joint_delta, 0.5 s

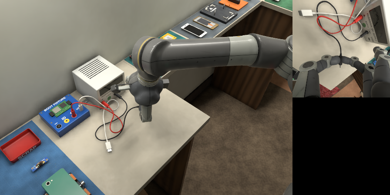R joints 57 85 98 109 118 -113 -51, 639 -44 76, 25 -12 -96, 73 -62 27, 2, tips 0 -15 158, 30 103 173, 0 10 161, -30 99 174. Torso joints 672. Camera 251 394 754, 43 -52 -74, -77 -64 0

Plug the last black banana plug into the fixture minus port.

R366386416501395546966498t500505497i500492504m500491495r500495502 T503
